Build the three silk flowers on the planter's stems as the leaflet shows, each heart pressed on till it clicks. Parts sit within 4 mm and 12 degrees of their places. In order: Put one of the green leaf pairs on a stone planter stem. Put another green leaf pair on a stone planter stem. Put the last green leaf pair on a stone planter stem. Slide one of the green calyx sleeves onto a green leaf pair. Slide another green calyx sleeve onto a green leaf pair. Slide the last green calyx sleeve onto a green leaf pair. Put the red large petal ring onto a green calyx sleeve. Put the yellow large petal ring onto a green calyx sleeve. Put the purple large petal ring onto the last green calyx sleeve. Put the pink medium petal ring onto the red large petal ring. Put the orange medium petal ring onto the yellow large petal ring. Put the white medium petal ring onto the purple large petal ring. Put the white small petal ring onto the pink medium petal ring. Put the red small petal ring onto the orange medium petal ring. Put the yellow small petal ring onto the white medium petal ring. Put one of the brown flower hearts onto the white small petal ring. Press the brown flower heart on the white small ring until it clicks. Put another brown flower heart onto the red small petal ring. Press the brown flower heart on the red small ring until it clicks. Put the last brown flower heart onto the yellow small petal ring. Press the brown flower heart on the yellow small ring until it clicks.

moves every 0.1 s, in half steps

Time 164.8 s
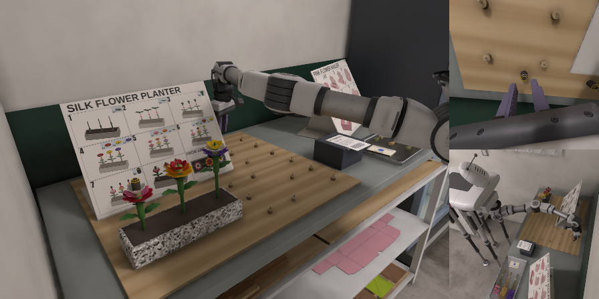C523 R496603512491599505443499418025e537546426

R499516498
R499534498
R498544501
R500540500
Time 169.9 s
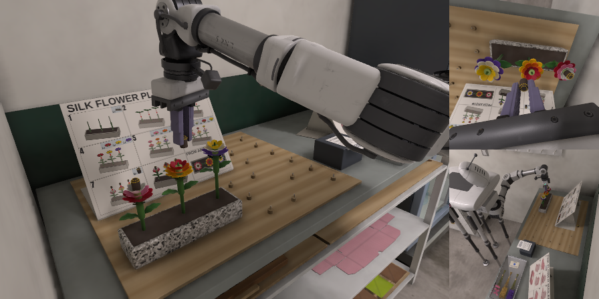C523 R477562384492600505444500417016e547529324

R478540471
R490528489
hold
hold
hold
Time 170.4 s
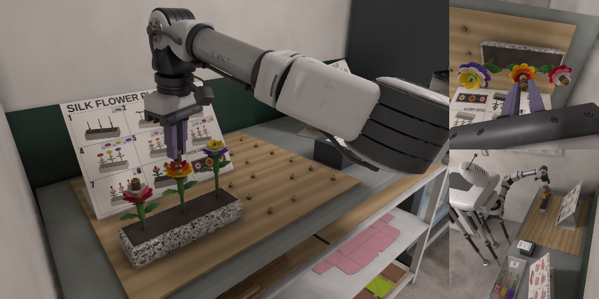C523 R475566382492600505444500417016e547532323

R501502502
R499504503
R498506501
R500508500
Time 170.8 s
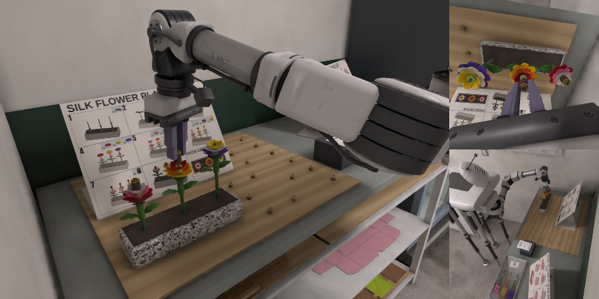C523 R475567382492600505444500417016e547533323

R500510500
R500512500
R500510500
hold
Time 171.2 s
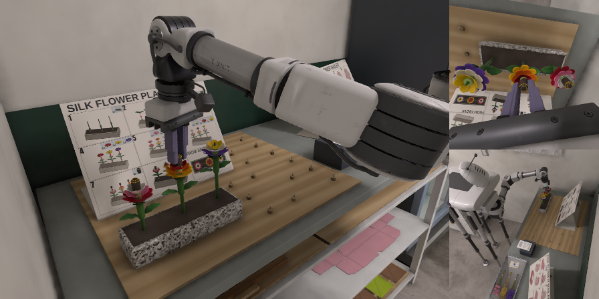C523 R475570382492600505444500417016e547534322

hold
hold
R500500500500500500505
hold
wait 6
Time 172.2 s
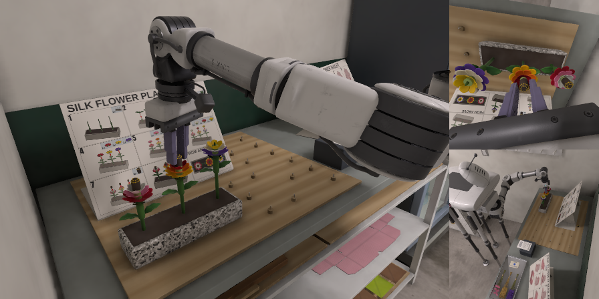C523 R475570382492600505444500417021e547534322

R500494500497500499500
R500486500495500496500
R502484499494500492500
R502486499494500488500
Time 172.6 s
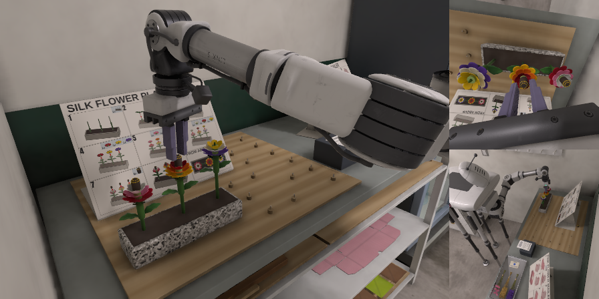C523 R475567382495600502444499417021e545532324

R502490499495500489500
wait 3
R500500500500500500497
hold
hold
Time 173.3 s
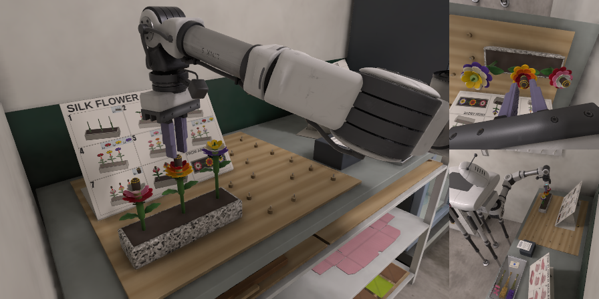C523 R475566381499600500444500417021e544531327

hold
hold
R500500500500500500497
hold
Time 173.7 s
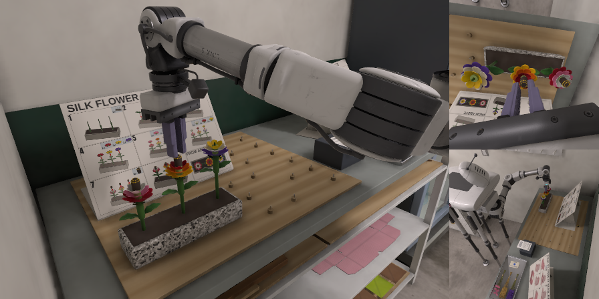C523 R475566381499600500444500417015e544530327

R500500500500500500497
hold
R500500500500500500497
hold
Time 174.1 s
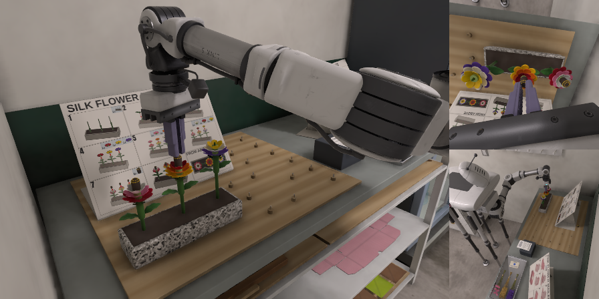C523 R475566381499600500444500417008e544530327

hold
R500502500
R500508500
R500514500
R500514500
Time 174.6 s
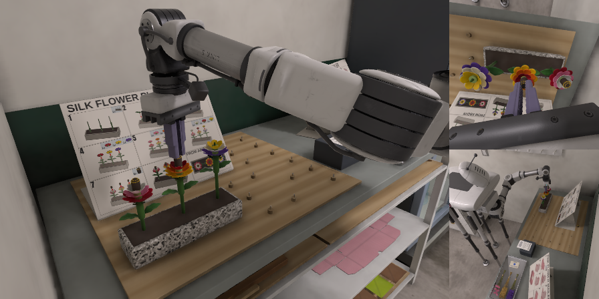C523 R475567381499600500444499417008e544531327

R498518501
R498524501
R498526501
hold
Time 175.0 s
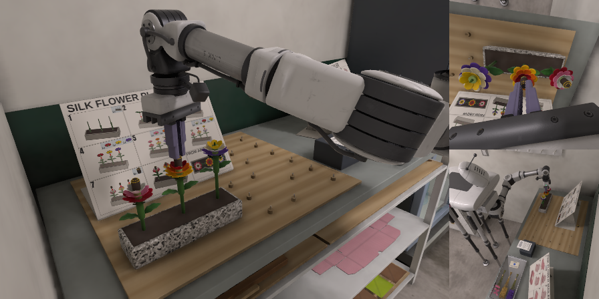C523 R475567382498600500444499417008e544531327

hold
R500506500
R500490504
R507476528500496500500
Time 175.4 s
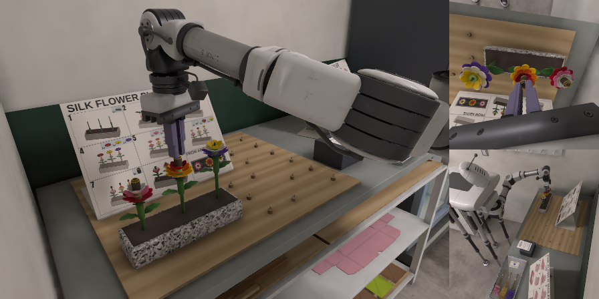C523 R475566382499600500444499417008e544531327

R517466554502492504517
R525480584504488507500
R528498603505484509500
R531510608504482512500
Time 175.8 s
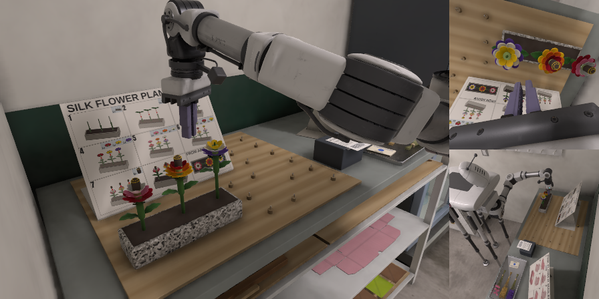C523 R480563398495600502451499413008e542527332

R533516609504482512500
R536518605505480511500
R538520604505480511500
R540520603506480512500
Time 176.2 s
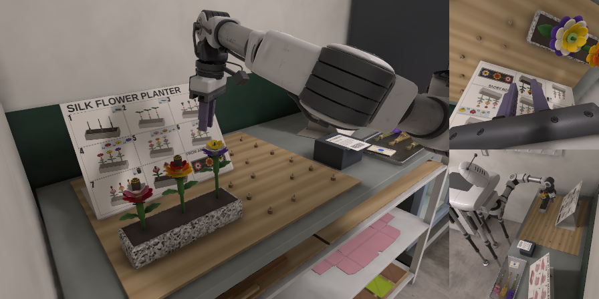C523 R489567423484599503465498406025e538525340

R541522605505478513500
R541524602505476513500e470510560
R540524601504476516500e465524567
R540528599504476516500
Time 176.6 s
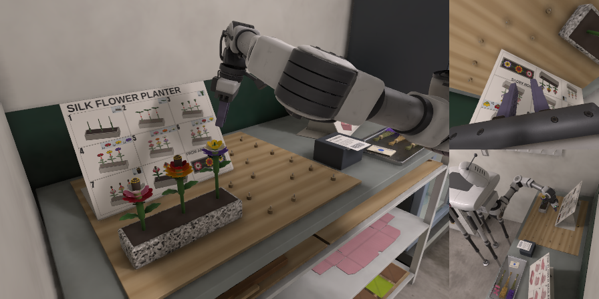C523 R497572445473596503482498402025e532526353

R540528599502474517500
R535530599501474520500
R527534601499472521500
R509538601498472521500
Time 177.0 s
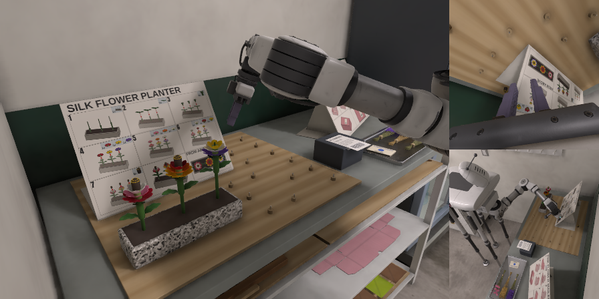C523 R504579466460591496502497400025e529524375

R494540598496472522500
R470544590493472522500
R449548580491472522500
R430552565490476521500
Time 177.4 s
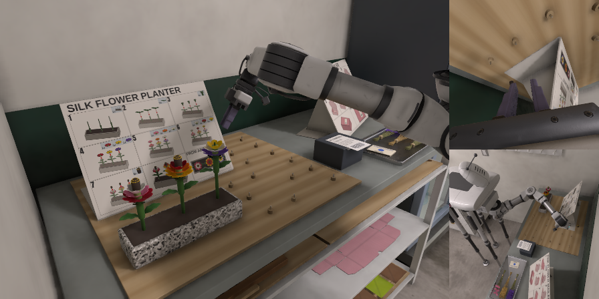C523 R497588484447583481523493403025e531528402

R417552554494480519500
R407550537498482514500
R399550523501484511500
R395548505505488506500
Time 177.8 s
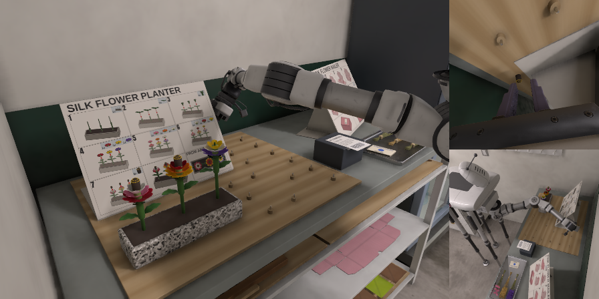C523 R477599492443577473536494407025e535539420

R396544490506492504500
R411534480507494501500
R434524482507496501500
R462514488
